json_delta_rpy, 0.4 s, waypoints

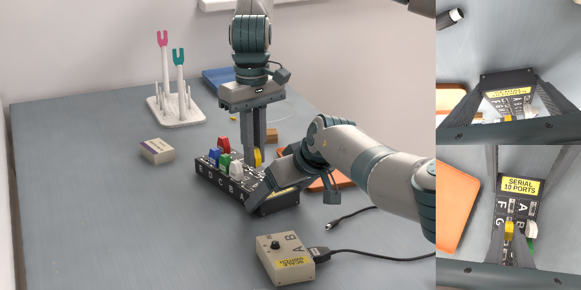R 573 -163 875, 0 0 -100, 94 33 0, 14. L 558 -83 821, 23 -64 -73, 94 34 0, 96. Camera 902 1136 1505, -18 -90 -41, -98 21 -5

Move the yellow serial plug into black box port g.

{"right": {"position": {"x": 0.3, "y": 1.9, "z": -8.3}, "grip": 0.00}, "left": {"position": {"x": 0.6, "y": -1.4, "z": -8.3}, "rotation": {"roll": -0.1, "pitch": 0.7, "yaw": 0.1}, "grip": 0.67}}
